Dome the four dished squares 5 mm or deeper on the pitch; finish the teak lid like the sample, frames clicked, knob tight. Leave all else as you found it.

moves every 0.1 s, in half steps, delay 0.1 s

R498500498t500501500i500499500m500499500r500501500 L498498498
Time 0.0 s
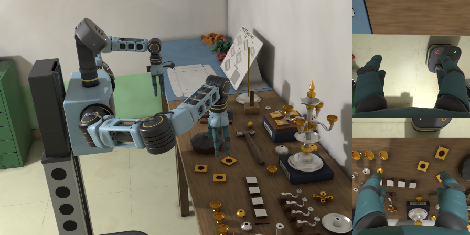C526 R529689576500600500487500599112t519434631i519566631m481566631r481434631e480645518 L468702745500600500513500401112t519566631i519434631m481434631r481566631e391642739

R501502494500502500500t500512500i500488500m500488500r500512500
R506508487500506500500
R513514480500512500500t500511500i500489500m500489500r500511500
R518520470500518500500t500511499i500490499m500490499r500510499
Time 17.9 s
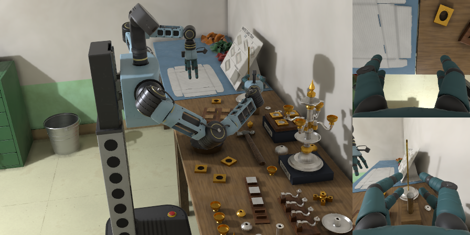C526 R583689721514500599599499486032t518476631i519524631m481524631r481476631e524700610 L511702794500600500512500401112t519566631i519434631m481434631r481566631e434641789

hold
hold
hold
hold
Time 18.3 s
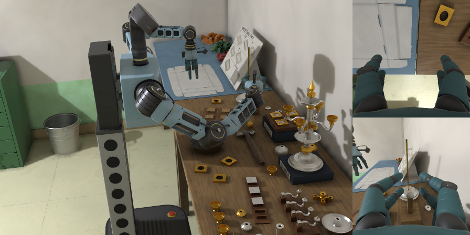C526 R583690722514500599599500486032t518476631i519524631m481524631r481476631e524699611 L511703794500600500512500401112t519566631i519434631m481434631r481566631e435642789

hold
hold
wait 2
Re509488493
R498500498500502500500t500495500i500505500m500505500r500496500e512482486
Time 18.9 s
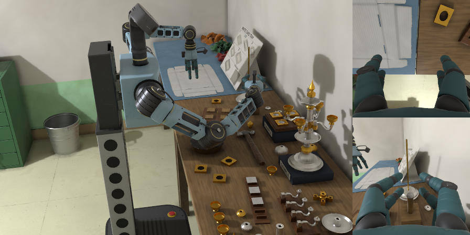C526 R583689722514500599599500486032t518476631i519524631m481524631r481476631e524699611 L511702794500600500512500401112t519566631i519434631m481434631r481566631e435642789

R494510499500512500500t500493500i500507500m500507500r500494500e509488477
R489522505500524500500i500506500m500506500r500494500
R478534511500536500500t500497500
R469540516502546500500e540424463
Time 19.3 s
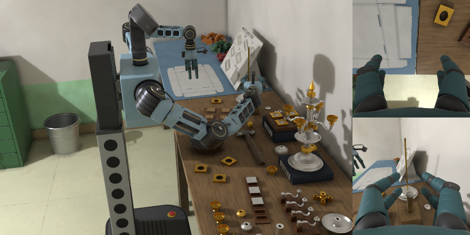C526 R583691722519500598598500481043t518470631i519529631m481529631r481471631e526698607 L511702794500600500512500401112t519566631i519434631m481434631r481566631e435642789

R468548514504554501500
R475564507502562500500
R480576501498568500500
R477576507496570501500e500496583
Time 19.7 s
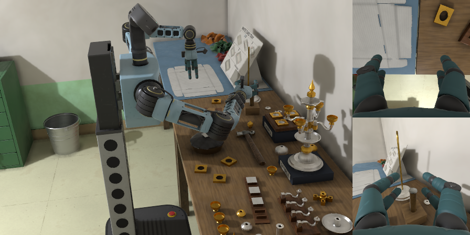C526 R578698725546498589589501454045t518469631i519530631m481530631r481470631e532685604 L511702794500600500512500401112t519566631i519434631m481434631r481566631e435642789

R472564510496562501500e489514589
R474550510496550501500e484520583
R481532507498534500500
hold
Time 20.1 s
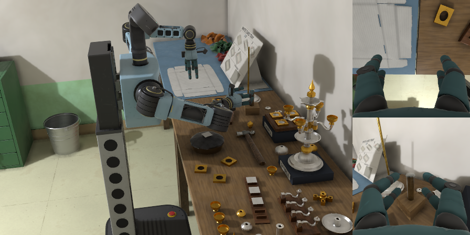C526 R575710726574500567567500426045t518469631i519531631m481531631r481470631e532685617 L511702794500600500512500401112t519566631i519434631m481434631r481566631e435642789

R494506501500508500500
hold
hold
hold
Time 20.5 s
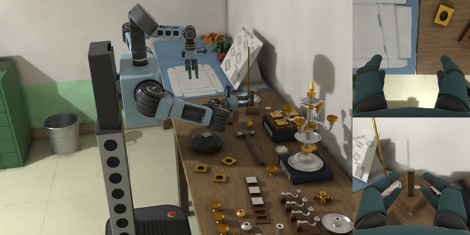C526 R574712727580500560560500420045t518469631i519531631m481531631r481470631e530687621 L511702794500600500512500401112t519566631i519434631m481434631r481566631e435642789

hold
hold
R507508505
R518518515
R529526524
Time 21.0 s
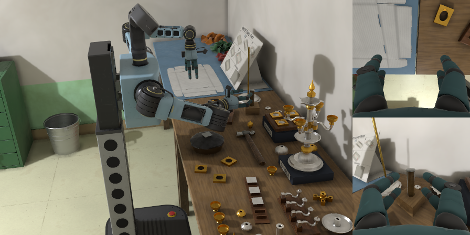C526 R575713728580500560560500420045t518469631i519531631m481531631r481470631e530687621 L511702794500600500512500401112t519566631i519434631m481434631r481566631e435642789

R537526527
R535518527
R529508522
R518500513
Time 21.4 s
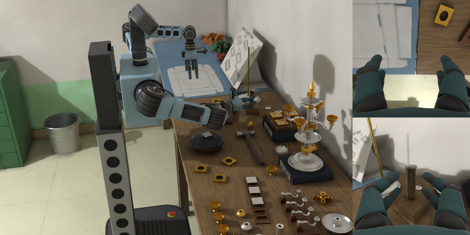C526 R581717733580500560560500420045t518469631i519531631m481531631r481470631e528689628 L511702794500600500512500401112t519566631i519434631m481434631r481566631e435642789

hold
hold
hold
Rt500505500i500495500m500495500r500505500
hold
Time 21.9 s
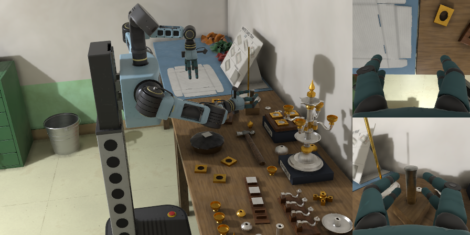C526 R583717734580500560560500420045t518469631i519531631m481531631r481470631e527689630 L511702794500600500512500401112t519566631i519434631m481434631r481566631e435642789

Rt500505500m500495500r500505500
Rt500506500i500495500m500495500r500505500
Rt500506500i500495500m500495500r500505500
Rt500506500m500495500r500505500
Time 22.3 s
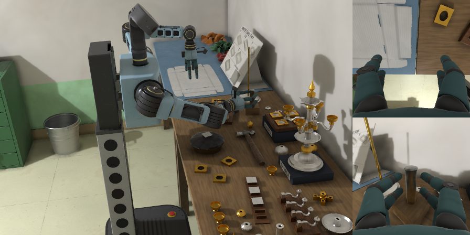C526 R583717734580500560560500420034t518475631i519526631m481525631r481475631e527689630 L511702794500600500512500401112t519566631i519434631m481434631r481566631e435642789

Rt500506500i500496500m500495500r500505500
Rt500506500i500496500m500495500r500505500
Rt500506500i500496500m500495500r500505500
Rt500503500i500496500m500495500r500505500
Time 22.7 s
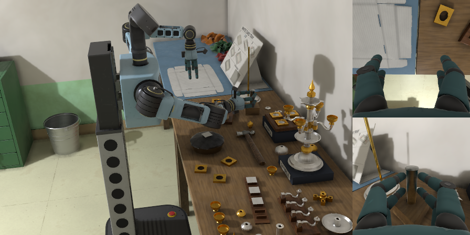C526 R583717734580500560560500420022t518483631i519521631m481520631r481481631e527689630 L511702794500600500512500401112t519566631i519434631m481434631r481566631e435642789

Rt500500499i500501500m500500499r500505500
Rt500508497i500490497m500489496r500510497
Rt500520491i500472487m500471486r500527486
Rt500530483i500458473m500457472r500540472
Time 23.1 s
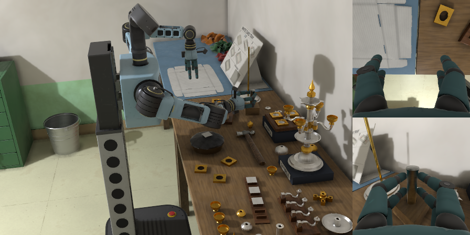C526 R583717734580500560560500420019t518485631i519520631m481519631r481484632e527689630 L511702794500600500512500401112t519566631i519434631m481434631r481566631e435642789

Rt500531480i500456468m500455467r500543467
Rt500530481i500456469
hold
hold
R498470498 L508500473496506499500t500488500i500512500m500512500r500488500
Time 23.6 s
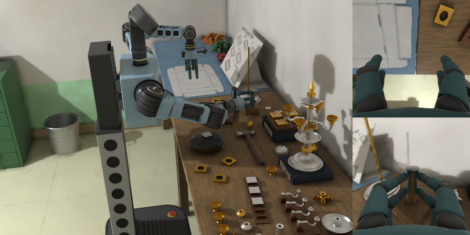C526 R583717734580500560560500420015t519487630i519518630m481516631r481486631e527689630 L511702794500600500512500401112t519566631i519434631m481434631r481566631e435642789

R497440495502500500500 L520504446492512499500
R498400488e532444476 L533508410488520498500t500489500i500511500m500511500r500489500
R496380471502502498500e541410467 L542510387484524498500t500489499i500511499m500511499r500489499
R497396433502508498500e544388448 L549512370482530497500t500489500i500511500m500511500r500489500
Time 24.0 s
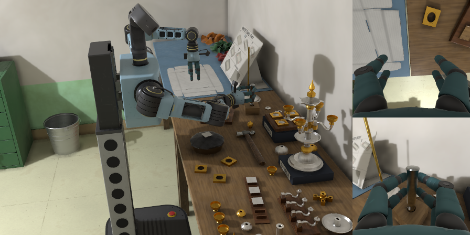C526 R583707733580500560560501420015t518487630i519518630m481516631r481486631e529685628 L515704784500600495505495400091t519553631i519446631m481446631r481554631e437644790

R499428393500512498500e537402422 L554512364482532497500t500489500i500511500m500511500r500489500
R502464361500516500500e526432403 L554514362484534500500t500488500i500512500m500512500r500488500
R504484347500516500500 L554514360486536500500t500489500i500511500m500511500r500489500
R502494343502518500500 L554514360488538500500t500495500i500510500m500510500r500490500
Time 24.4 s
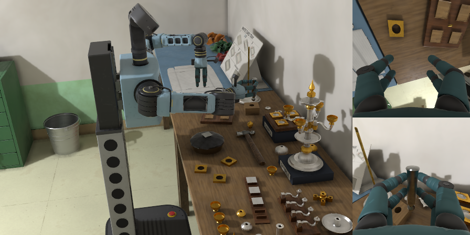C526 R583695715583500555555500417015t518487630i519518630m481516631r481486631e536669616 L524706762499599486486486402064t519539631i519459631m481459631r481541631e451657794

R500498342502518500500 L554512360490538499500t500496500i500505500m500505500r500495500
R500498344500518498500 L554512360492540499500t500497500i500504500m500504500r500496500
R500498344500518498500 L554512358494540499500t500488498i500515497m500515497r500485497e634562438
R500498344500518498500 L554512358496542497500t500496499i500507499m500507499r500493499e631528432
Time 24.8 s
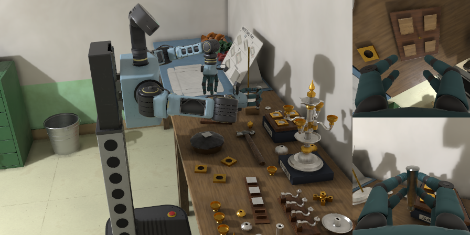C526 R583695689588500547547501412015t518487630i519518630m481516631r481486631e536666595 L534709739494598481465480409050t519533631i519466631m481466631r481534631e473676790

R500498342500518500500 L554514358500544498500t500502500i500498500m500498500r500502500e626504427
R500498342500518500500 L554514358503544496500t500506501i500493501m500493501r500507501e621494416
R500498342502518500500 L554514358505544495500e614484409
R500498344502518498500 L554514358507546493500e608484394
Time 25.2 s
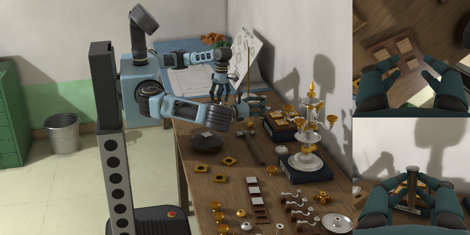C526 R583695663592500538538500408015t518487630i519518630m481516631r481486631e528663575 L544711715490598483443481420047t519532631i519469631m481469631r481531631e494679777

R498500344500518498500t500529483 L554514360509546491500
R498498344500518498500 L552514360511546492500
R498498344500518500500 L552514362514546490500
R500498344500518500500 L552514364516544488500
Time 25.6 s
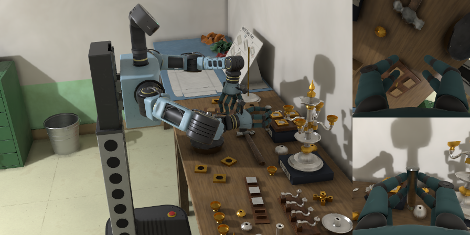C526 R584696637596499529529501404015t518487630i519518630m481516631r481486631e514662557 L553714691490599492423487438050t519533631i519467631m481467631r481533631e512677758

R500498346500516500500 L549512372516542486500
R499498350500516500500 L541510393514536486500
R498498358500516500500 L530508419510528487500
R497498382500514498500 L518504456
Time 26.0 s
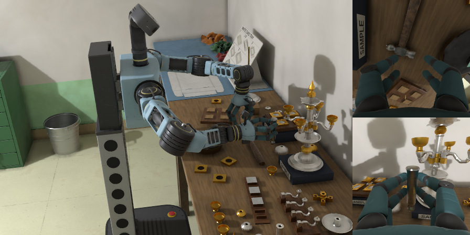C526 R584696610598500520520501402015t518487630i519518630m481516631r481486631e492663544 L561716670495600504410497457050t519533631i519467631m481467631r481533631e521673733

R497498411500512498500 L508502483
R497498449 L502500498498502498500
L500500502
R499496494
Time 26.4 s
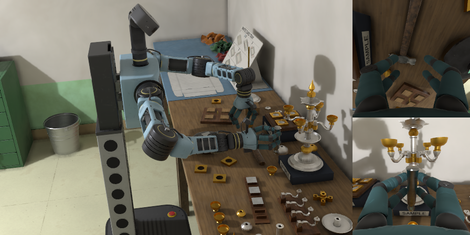C526 R584696596599499514514501401015t518487630i519518630m481516631r481486631e479664541 L563716666498600506408500462050t519533631i519467631m481467631r481533631e522671726

hold
hold
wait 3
R497496506 L495498503
R497496508
